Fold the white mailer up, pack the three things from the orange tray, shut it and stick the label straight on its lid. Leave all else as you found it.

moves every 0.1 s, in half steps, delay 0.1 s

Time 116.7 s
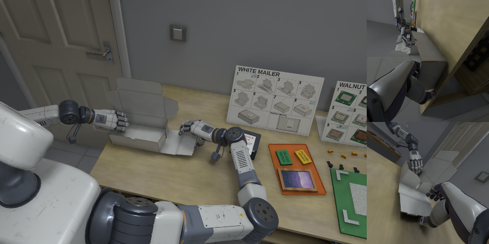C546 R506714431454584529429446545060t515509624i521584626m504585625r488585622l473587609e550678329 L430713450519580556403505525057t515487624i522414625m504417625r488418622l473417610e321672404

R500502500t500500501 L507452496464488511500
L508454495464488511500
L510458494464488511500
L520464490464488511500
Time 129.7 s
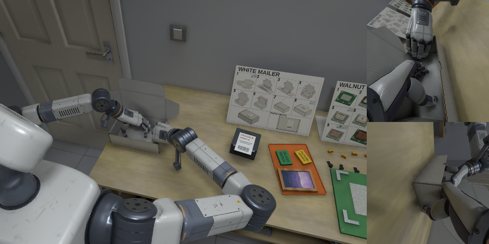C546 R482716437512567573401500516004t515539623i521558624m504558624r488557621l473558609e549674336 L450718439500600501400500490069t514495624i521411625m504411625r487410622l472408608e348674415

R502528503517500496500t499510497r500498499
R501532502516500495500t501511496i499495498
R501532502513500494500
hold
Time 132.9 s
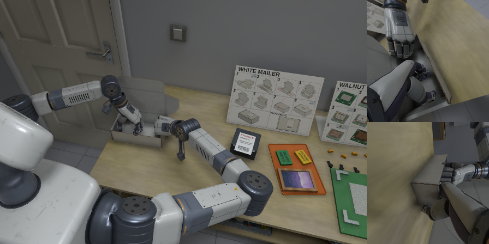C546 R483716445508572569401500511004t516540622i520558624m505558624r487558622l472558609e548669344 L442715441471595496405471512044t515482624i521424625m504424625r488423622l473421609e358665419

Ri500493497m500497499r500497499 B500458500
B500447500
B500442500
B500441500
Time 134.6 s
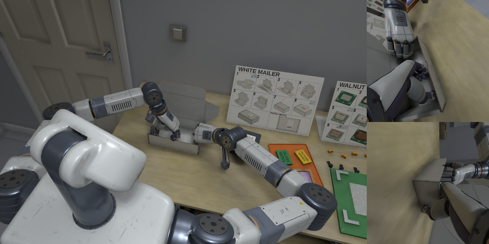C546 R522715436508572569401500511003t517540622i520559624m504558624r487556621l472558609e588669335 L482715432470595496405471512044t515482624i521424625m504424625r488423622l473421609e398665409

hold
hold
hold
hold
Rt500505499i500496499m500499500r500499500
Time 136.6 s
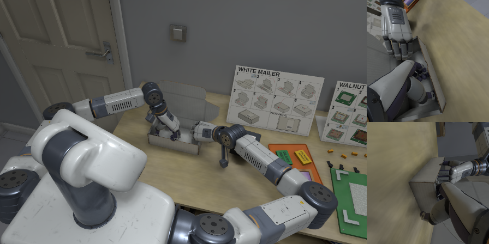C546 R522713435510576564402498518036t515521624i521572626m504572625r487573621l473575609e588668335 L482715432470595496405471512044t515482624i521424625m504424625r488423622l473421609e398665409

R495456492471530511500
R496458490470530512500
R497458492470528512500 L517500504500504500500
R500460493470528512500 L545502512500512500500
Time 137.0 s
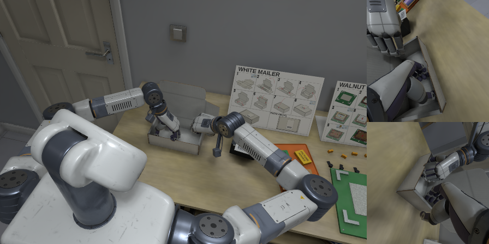C546 R522705433515588545407497537036t515521624i521572626m504572625r487573621l473575609e587664339 L482715432470595496405471512044t515482624i521424625m504424625r488423622l473421609e398665409

R505464492471528511500 L555512515498514501500
R510468494471528511500 L537528510496508500500
R514472496474528514500 L510530505491500501500
R514478496480530520500 L498524504488496503500
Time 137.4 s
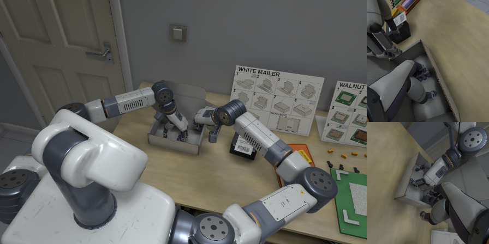C546 R523697430513597521418499557036t515521624i521572626m504572625r487573621l473575609e586659343 L490717434471595496406472519039t515482624i521428624m504428624r488426621l473421609e409665409

R521486499482530523500 L495522503489496505500i500495501m500494502r500497500
R526490500484530524500 Li499494501r500496501
R526490500484530524500 Li499493501m500492502
R527492497484530524500e514492477 Li499492501m500491503
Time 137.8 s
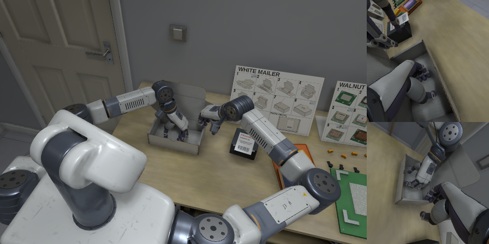C546 R527695428500600509432494573036t515521624i521572626m504572625r487573621l473575609e588659340 L490717434471595492406473518039t515482624i521428625m504428624r488426620l473421609e410666409

R531492500484530527500 L496522500i500492501m500490503r499495502
R532492501484532527500 Li500491501m500490503r499494502
R531494500483530525500 Lm500489503
R529494498484530524500 L496522500496500505500i500490501m500488503r499493502
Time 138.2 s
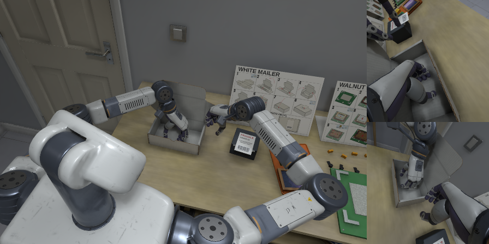C546 R532692427484599500450492586036t515521624i521572626m504572625r487573621l473575609e590658336 L490717434471595492406473518040t515482624i521427625m504428624r488425620l473421609e410666409

R531496500484530524500 Lm500487504
R531494500483530525500 Li500490501m500487504r499493502
R530496502483530525500 Li500490501m499486504r499493502
R527496504484530524500 Lr499492502
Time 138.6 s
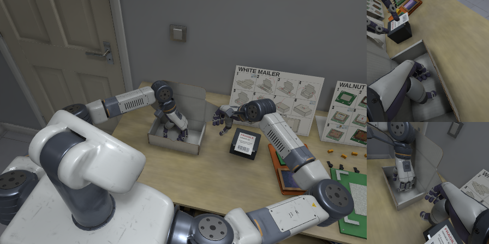C546 R537691426467594494470495595036t515521624i521572626m504572625r487573621l473575609e592658332 L490716434471595491406473519042t515482624i521424625m504427624r488424621l473421609e410666409

R529498512486530526500 Lm499485503
R533496522488526529500
R534496542491522534500 Lm500485503
R533496567495518537500 Lm500484503r499492502
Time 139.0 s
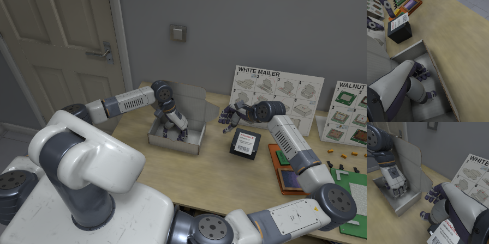C546 R542689430448585495488499599036t515521624i521572626m504572625r487573621l473575609e592660330 L490716434471595491406473518043t515482624i521423625m504426625r488424621l473421609e410666409

R529498586496518538500 Li501492501
R527498592496516538500 Lm500483503
R521500574498514530500e472514549
R514502541499508517500
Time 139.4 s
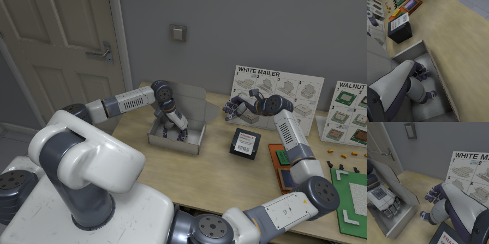C546 R545687444430571499498500600036t515521624i521572626m504572625r487573621l473575609e588664338 L490716434471595491406473518044t515482624i521423626m504425625r488424622l473421609e410666409

Lm499483503
Li501493500
R502504503 Lr498492501
Lm499483503
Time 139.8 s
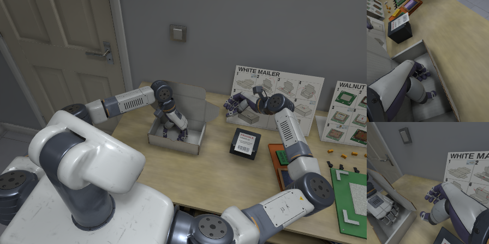C546 R546687447427568500500500600036t515521624i521572626m504572625r487573621l473575609e586664341 L490716434471595491406473518044t515482624i521422626m504425625r488424622l473421609e410666409

Li501494500m499482503
R504506507 Li501495500
hold
R503506508 Lm499481503r498491501
Li500497500
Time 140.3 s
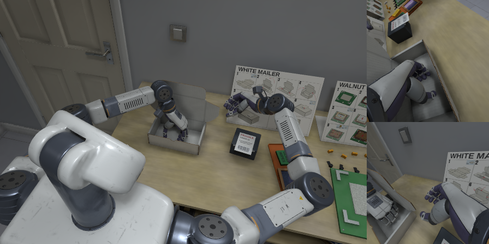C546 R546687447427568500500500600036t515521624i521572626m504572625r487573621l473575609e585664342 L490716434471595491406473518044t515482624i521421625m504425625r487424622l473421609e410666409

hold
Li500498500
R503504508 Lm500480503r499492501
R496504531 Li500499500
R489504554
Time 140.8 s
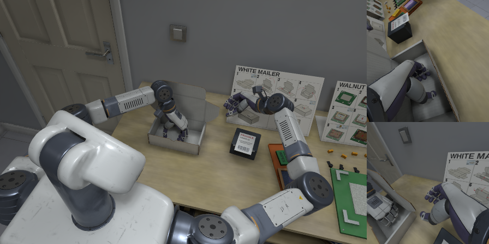C546 R546687448427568500500500600036t515521624i521572626m504572625r487573621l473575609e585664342 L490716434471595492406473518044t515482624i521421625m504425625r487423622l473421609e410666409

R474506559 Li499500500m500479503
R464506544
R455506522 Li499501500r499492501
R453504504
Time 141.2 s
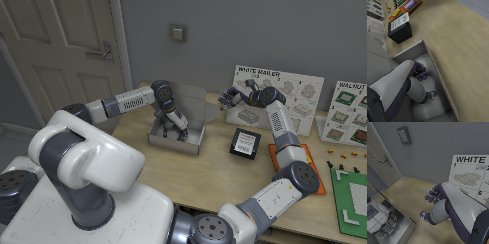C546 R540687457427568500500500600036t515521624i521572626m504572625r487573621l473575609e579664351 L490716434471595491406473518044t515482624i521421625m504425625r487423622l473421609e410666409

R461506480500502500500 Li500502500m499478503
R477506460500506500500 Lr500492501
R481506448500514500500e544492439
R475508450498522501500t500501500i500499500r500498500l500498500e543484437 Lm499477503
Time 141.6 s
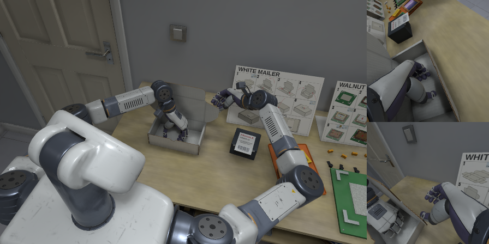C546 R533687452427569503503499600035t515522624i521572626m504572625r487573621l473575609e581665348 L490716434471595491406473518044t515482624i521423625m504425625r487423622l473421609e410666409

R465508463500530500500t501505499i500496499m500498499
R457508477503534501500t502498501i500498500m500498500 Lr499493501
R451506491504534500500
R451504501506530501500t503499502i500496501m500496501r500496500l500495500 Lm499476503
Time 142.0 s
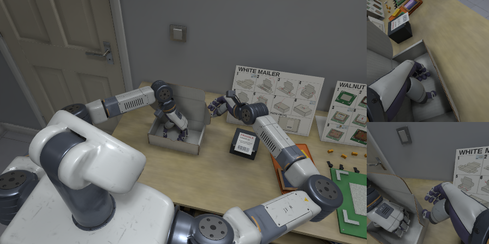C546 R526688445430569520526498597027t512528623i521570625m504570625r487571621l473573609e589661337 L490716434471595491406473518043t515482624i521423625m504425625r487423621l473421609e410666409

R451502512503520501500t503501501i500495500m500495500
R456502516t503503501i500494500m500495500r500496500l500495500 Lr500493501
R463502521t503504501i500493500m500495500r500496500l500495500e485500529 Lm499475503
R470504519t504498501i500494500m500495500r500496500l500495500e486502526
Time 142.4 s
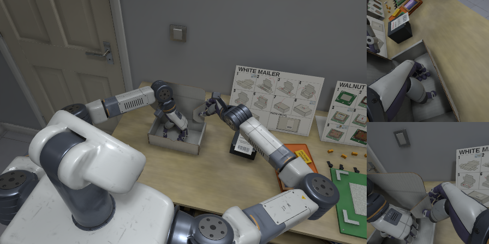C546 R518687446432568527534496594019t512531624i521564626m504565625r487566621l473567609e587662340 L490716434471595491406473518043t515482624i521423625m504425625r487423621l473421609e410666409

R482504516t503497500i500493500m500495500r500496500l500495500e488502519
Ri500500499m500495500r500496500l500495500 Lm498475503
R498504508m500495500r500496500l500495500
Rt503503499i500497499m500500499r500493500l500493500
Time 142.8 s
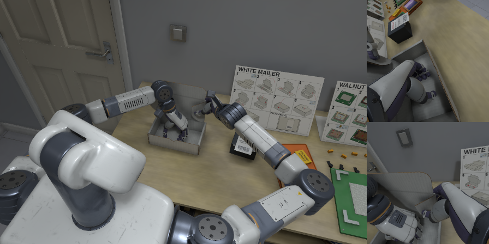C546 R516687448432568527534496594018t512527624i521560626m504560626r487562621l473561609e586662342 L490716434471595491406473518043t515482624i521423625m504425625r487423621l473421609e410666409

R498504508t503511498i500492499m500499499r500492500
Rt504519495i499488497m500497498r501498500 Lm498474503
R500504507t504523493i499488496m500495498r501496499
Rt503518494r501495498
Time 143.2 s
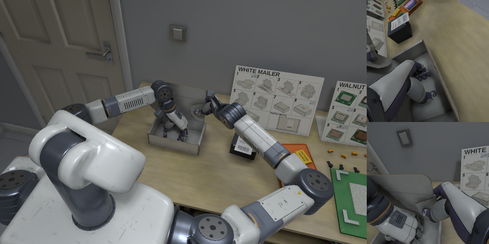C546 R515687448432568527534496594006t514535623i521555625m504558624r487558622l473555609e585662343 L490716434471595491406473518043t515482624i521423625m504425625r487423621l473421609e410666409

Rt501510497i500491497m500497499l500499500
Rt501507498i500493498m500498500 Lr500494502
Rt501509497i500492497
R502504503t501505499i500496499m500499500r500498499 Lm498473502
R504504502t500501500i500501500m500500499r500501500l500501500 Lr500494501
R506504501t500498500i499503500m500503500r500503500l500503500
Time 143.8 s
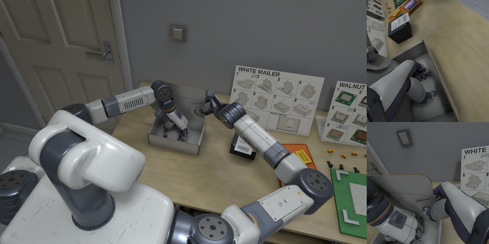C546 R515687448432568527534496594004t514536623i521554625m504556624r487556622l472554609e585662343 L490716434471595491405473518044t515482624i521423625m504423625r487423622l473421609e410666409

R507504500t500497500i500505500m500505500r500504500l500505500
R512506497t500489500i500515500m500512500r500512500l500516500 Lm498478503
R525506494t501487501i500515500m500511501r500511500
R537506488t502487501r500510500l500511500 Lm499480503r499497500
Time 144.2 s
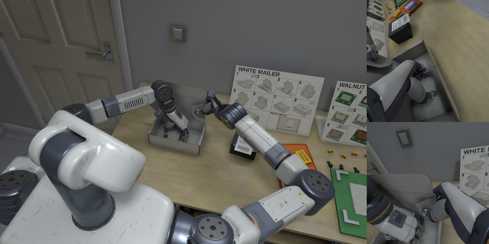C546 R517687447432568527534496594021t514528623i521564625m504565624r487565622l472565609e587662341 L490716434472595491405473518046t515483624i521423625m503420625r488420622l473421609e410666409

R550504485t502491500i500503500r500504500l500505500 Lm499481503r499498500
R558504482t501495500 Lm499482503
R559504481t500501500 Lm500483504r500499500
R547504484t500505500 Lm500484504
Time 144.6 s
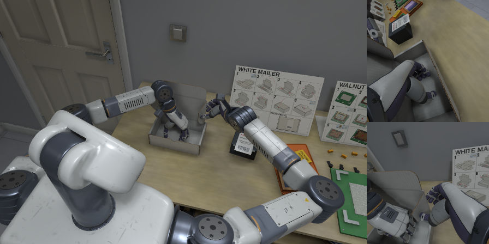C546 R525688444432568527534496594038t516518624i521571625m504570625r487571622l472572609e590661335 L491716434472596491405474518046t515483624i521423625m503420625r487420622l473421609e410666409

Lm500484504r500500499
R508504502 Lm500484504
Rt499502500 Lm500485504r500501500
Lr500502500
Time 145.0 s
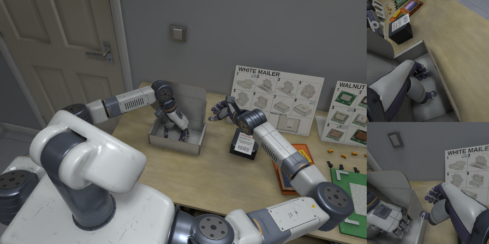C546 R531688441432568527534496594033t516522624i521570625m504570625r487571622l472573609e592660331 L491716434472596491405474518045t515483624i521423625m504421625r487421621l473421609e410666409

hold
R500504500500498500500 L493524500m499486504
R503504482497486495500 L491506501r500501500
R505508463494472487500 L490480499499498506500m499487504
R507506451492464484500 L491440494502492492500
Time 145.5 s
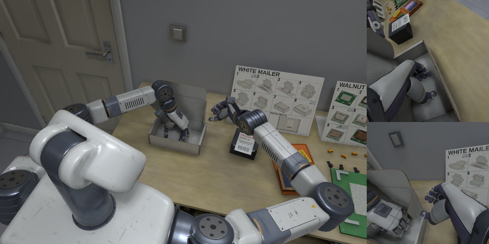C546 R531688440432569525531496595032t515523624i521570625m504570625r487571622l472573609e592660330 L491716434471595491405473519046t515483624i521423625m504420626r487423621l473421609e410665409

R502506447494462483500 L493408485505486478500m500492502e438476506
R496502446495462482500 L484406482503480472500m501510498e421480503
R488502451497464481500 L473432479499474477500m501514496
R482504457499464479500 L465464482495466484500m501513496
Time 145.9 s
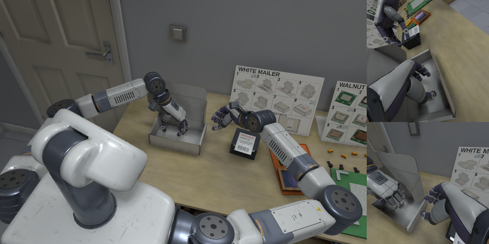C546 R532689429437577506507498600032t515523624i521570625m504570625r487571622l472573609e594657326 L489701432483598492402483510051t515483624i521423625m503410629r487423621l473421609e400662410

R475506461502464477500 L459484484491462489500m500506498
R470502464505464478500 L453492490487460491500
R469502465505464478500e497490514 L450494499487460491500t500496500i500505500m500505500r500504500l500504500
R466502469503464479500e493488523 L444492517485462491500t500492499i500504499m500502499
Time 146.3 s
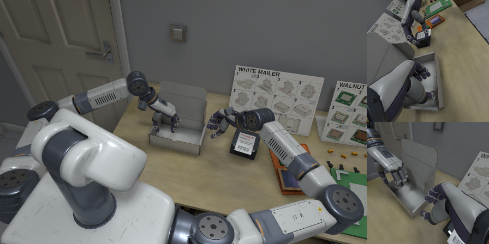C546 R527690420451587492480498598032t515523624i521570625m504570625r487571622l472573609e594655327 L481696429496598483402493483044t515483624i521423625m504424625r487423621l473421609e382663407

R462506474502464477500 L442492528483464487500t500497500i500504500m500503500
R456506483505464478500 L436492538481464486500t500492499i500504500m500503500
R450510492507464481500 L437492542481464486500t500502500i500499500m500499500l500501500
R443512500508464483500 L436490545481464486500t500493499i500503500m500502500
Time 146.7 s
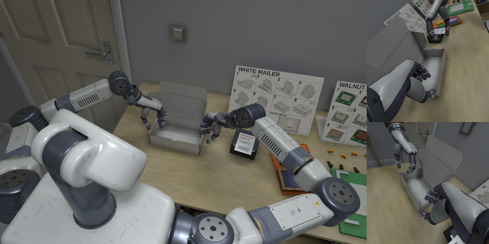C546 R520691415468593485456500590032t515523624i521570625m504570625r487571622l472573609e592654334 L470694434510596472408498460032t515475624i521429625m504428625r487427621l473424609e370665402

R440514510508462483500 L437490547480464484500t500504501i500499500m500499500e447498472
R437514516508462483500 L436492545481464486500m500501500
R435516520508462483500 L437490547483466485500
R436516519508464483500 L450490551482466483500
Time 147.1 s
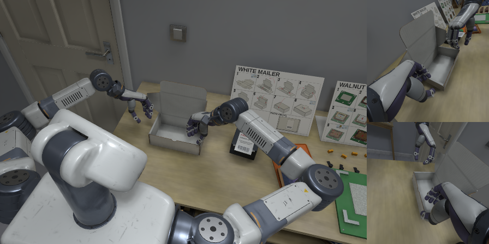C546 R509694417483597483435502576032t515523624i521570625m504570625r487571622l472573609e585656346 L458692442527590465421500439035t515478624i521428625m504428625r487427621l473425609e360665396

R440516521508464483500 L463492561481468481500
R448514526507464481500e451492562 L487490580480470480500
R460512530506464480500t500494500i500506500m500507500r500505500l500506500e449484561 L506488596481472477500
R477508534504468476500 L522488605479472475500
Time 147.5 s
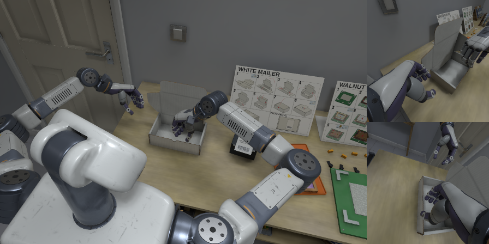C546 R499697421497599486420506560032t515523624i521570625m504570625r487571622l472573609e577656356 L452690453544582462434500425036t515479625i521428625m504428625r487427621l473425609e359666395

R489508535500470474500m500505500 L523488599482474476500
R499508536500472469500 L517492565488484484500
R504514536499472472500 L507496526496492493500
R504540526495482482500
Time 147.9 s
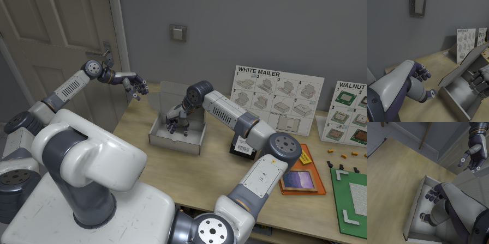C546 R497699428517598488412521542044t515518624i521576625m504576625r487576622l472578609e567652367 L457687471561569461447499415036t515479625i521428625m504428625r487427621l473425609e371668401

R505570518493492493500 L499500498
R504586510492500498500
R502580506492502503500
R499560503490502504500
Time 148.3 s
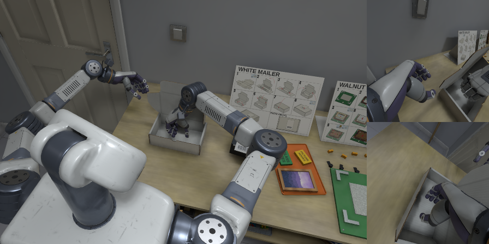C546 R498712432526595485411530533044t515517624i521576625m504576625r487576622l472578609e559657371 L457687472562568462448500415036t515479625i521428625m504428625r487427621l473425609e371668401

R501542502490504504500
R501522502490504504500 L500500500
R504520500488504503500i500502501m500503501
Ri500503501m500505502r500502500
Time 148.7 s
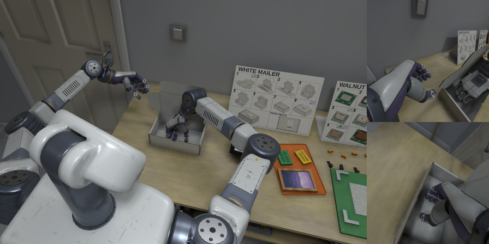C546 R497717432522595479410528534041t515517624i521573624m504573624r487575621l472578609e557660372 L457687471562568462448500415036t515479625i521428625m504428625r487427621l473425609e371668401

R506518498493502500500i500504501r500503501
Ri500505501m499507502r500504501
Ri500506501r500504502
Ri500506501m499508503r500505502
